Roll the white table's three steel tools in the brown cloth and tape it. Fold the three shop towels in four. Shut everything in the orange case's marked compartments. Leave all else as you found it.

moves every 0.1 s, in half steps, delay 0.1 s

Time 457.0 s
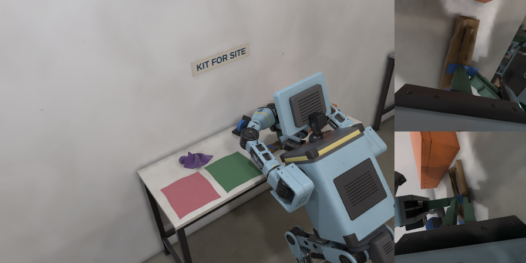C535 R596795621502555584530580447009e638729627 L593799627516594469547465419000e540752582

R510496503500508500500 L500504500
R519496507500514500500
R525494508500516500500
R525494508500518500504
R525494508500518500500e506494499
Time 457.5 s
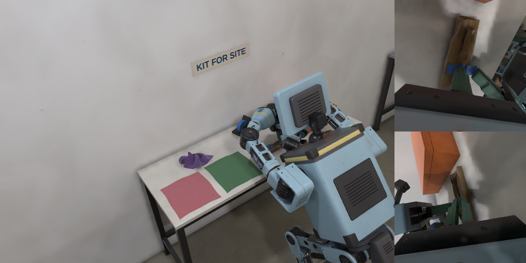C535 R599794622509555583525580445009e639729628 L593799627516594469547465419000e541752582

R523496508500518498500e507486495
R514496504e503490494
R504498501500504500500e501494496
hold
hold
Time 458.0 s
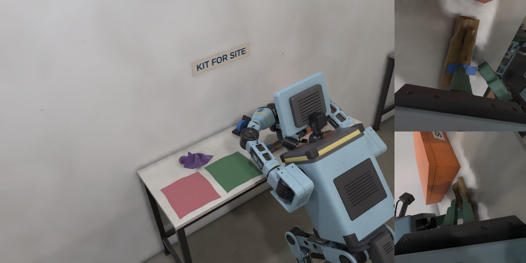C535 R604793623519554582519580442013e641727627 L593799627516594469547465419000e541752582

hold
hold
L486476510500502500500
L469450519
L448438520
L435444516502500500500
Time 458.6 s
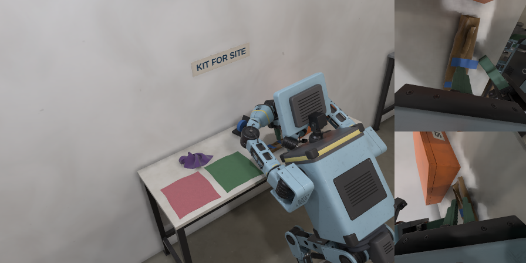C535 R604793623519555582519580442013e641727627 L587791630516594469546465419000e541749581

L424452511504500501500
L419460504506502503500
L418468496508502503500
L423476486510504503500
L428484479510504503500
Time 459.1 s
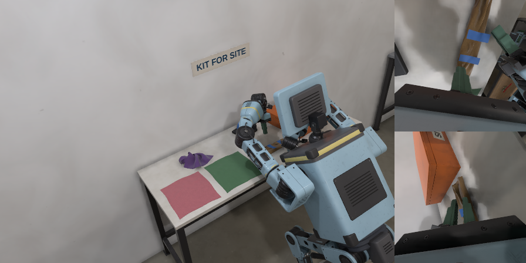C535 R604793623519555582519580442013e641727627 L566781629513596474545471416000e531744574

L429484477511504506500
L429486475511506506500e449484452
L429486473512506504500
L430486469510504503500
R500502500 L432486467509504505514
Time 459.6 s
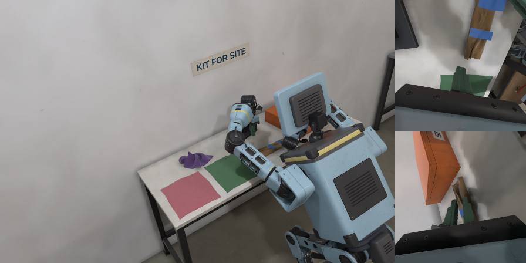C535 R604793623519555582519580442013e641727627 L549777623509598483543481412000e520741564

L433484463511502506508
L436484458511502506509
L437484452511500506500
L441484450511500506504e460496431
L444486455511500506500e466498434
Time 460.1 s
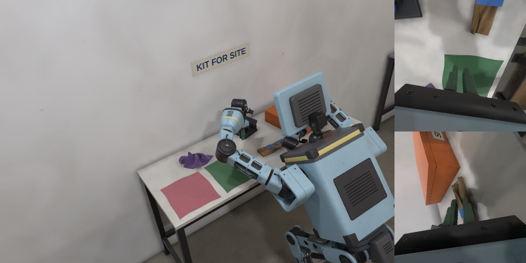C535 R604793623519555582519580442013e641727627 L530773610503600495542494409016e505741544

L453488461509500505500e474500445
L468492473506500503500
L478496485
L489498492
hold
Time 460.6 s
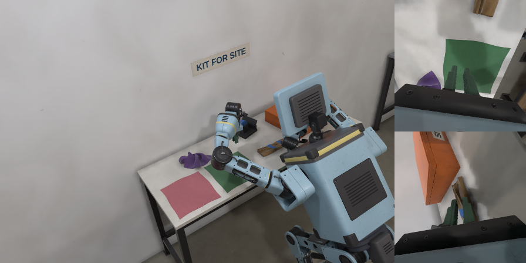C535 R604793623519555582519580442013e641727627 L522771603500600500542499409016e501742535

hold
hold
R498494502488496500503
R495490503478490501497
R495488505473488502500
R493490505473490502500
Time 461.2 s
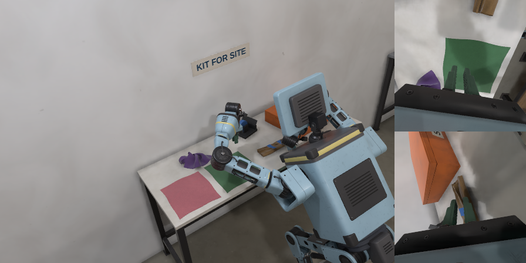C535 R603792624517561577521575437009e645726630 L522771603500600499542499409016e501742535

R493488505474490500500
R493488503474488500500
R493490503472488500500
R491492503472490500503
R490494500469490501503
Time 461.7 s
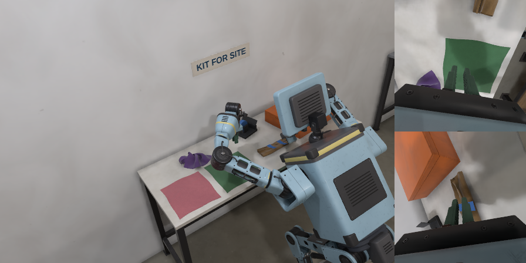C535 R601789625509580559529555421010e658729638 L522771603500600499542499409016e501742535

R490498500469488501495
R490502502469488501500
R488502502469488501495
R488502500467486501500
R488502498467486501495e516524515
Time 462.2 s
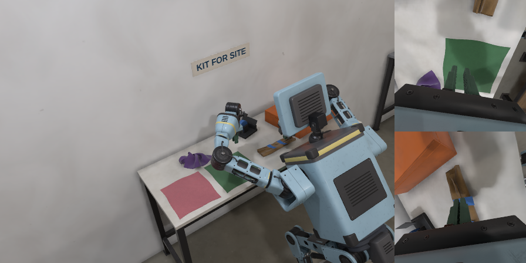C535 R598789625503594535538531413002e665736644 L522771603500600499542499409016e501742535

R488502500467488501500e514526514
R486502500469488501500e512526514
R488502500471488502500
R490500498476490500500
R494502499482494499500
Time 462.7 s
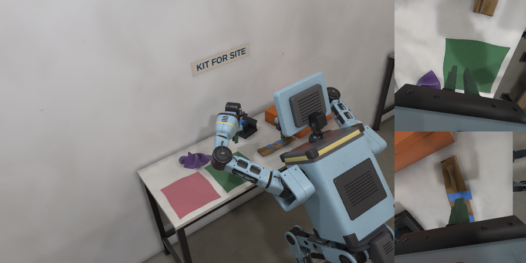C535 R595789625500600509547508412000e667741647 L522771603500600499542499409016e501741535

R496500499490496500500 L500500500
hold
R500500500498500500500
hold
hold
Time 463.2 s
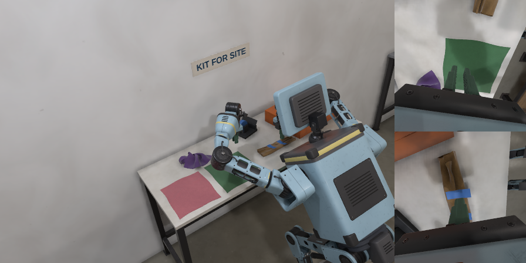C535 R595789625500600500550500414000e667744648 L522771603500600499542499409016e501741535

R502518500
R504534501
R504540501
R502534500
R500522500
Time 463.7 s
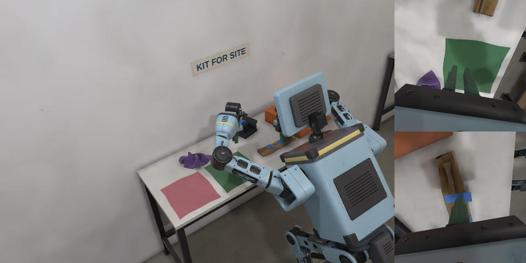C535 R595795625500600500550500413000e668747649 L522771603500600499542499409016e501741535

hold
hold
hold
R500502500
R500506500
R500510500
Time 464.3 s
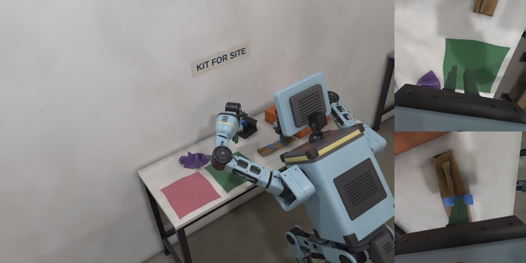C535 R595798625500600500550500413000e668749650 L522771603500600499542499409016e501741535

R500512500
R500510498
hold
R500500500
hold
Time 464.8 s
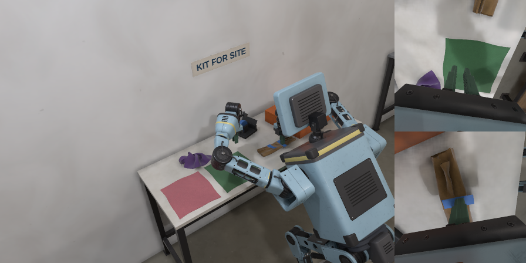C535 R595800625500600500550500413000e668750650 L522771603500600499542499409016e501741535

hold
hold
hold
hold
R500502500
R500504500
R500508500
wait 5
R500502498509500505500
R503498494519500511500
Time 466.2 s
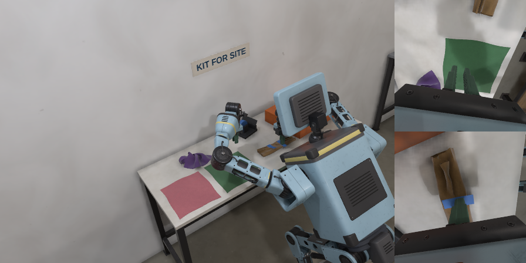C535 R595800625499600502550503413000e668749650 L522771603500600499542499409016e501741535

R503492492524498514500
R503490492524498514500
R505492493522500514500
R505496493523500512500
R505500493524500512500
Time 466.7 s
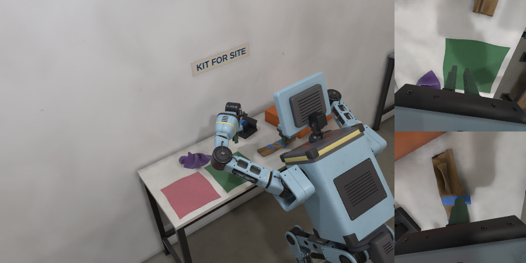C535 R596798623487597521549525416000e670746649 L522771603500600499542499409016e501741535

R505502493522500514500
R505502493520500513500
R503502492517500511500
R503502494513500506500
R502500498508500503500
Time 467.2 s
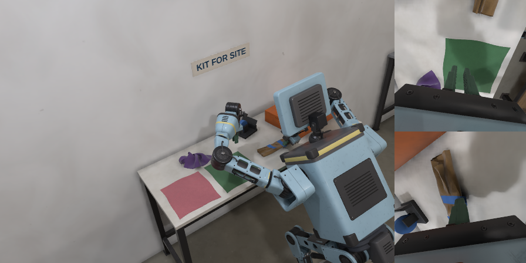C535 R597798621477589539545545423000e670743648 L522771603500600499542499409016e501741535

hold
hold
hold
R500504500
R498508502e496498497
R497510504
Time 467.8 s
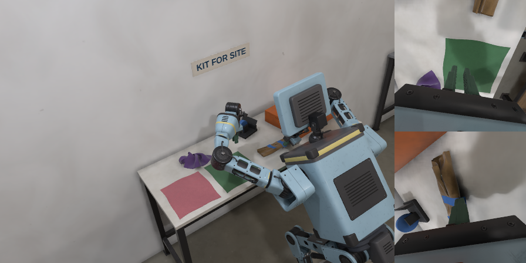C535 R597799621476588541545547424000e669742648 L522771603500600499542499409016e501741535

R497510504502500500500
R499510504
R500510502
R500500500
hold
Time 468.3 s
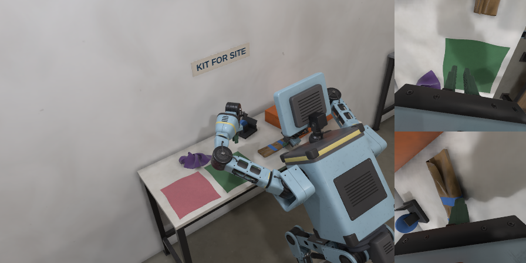C535 R597800621476588542545548425000e669742648 L522771603500600499542499409016e501741535

hold
hold
hold
hold
R495484495496502499500
R487468490492502497500
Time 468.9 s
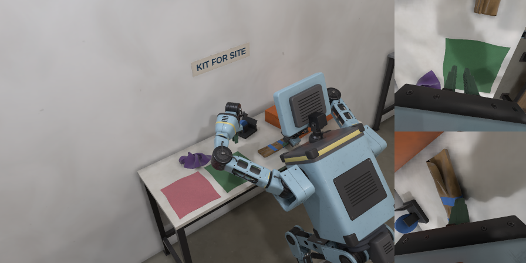C535 R597799621476588541544547424000e669742647 L522771603500600499542499409016e501741535

R477466488487500492500
R471474490481500489500
R465480491477500488500
R463484490474500486500
R465488491476500486500
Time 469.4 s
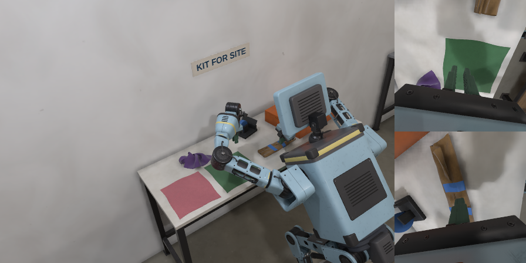C535 R590792619484595527548531418000e664741646 L522771603500600499542499409016e501741535

R471492493479500489500
R478492497485500492500
R486494498491500495500
R494498499
hold
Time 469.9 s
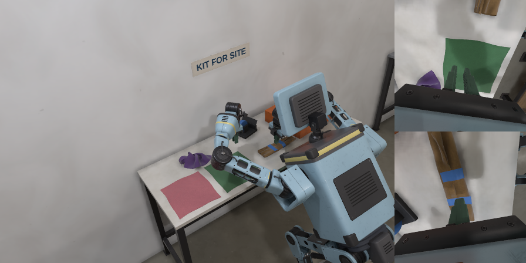C535 R584790617493599512549514414000e656743644 L522771603500600499542499409016e501741535

hold
R492506497492500497500
R485514494485500494500
R483518493485500492500
R484520496487500492500
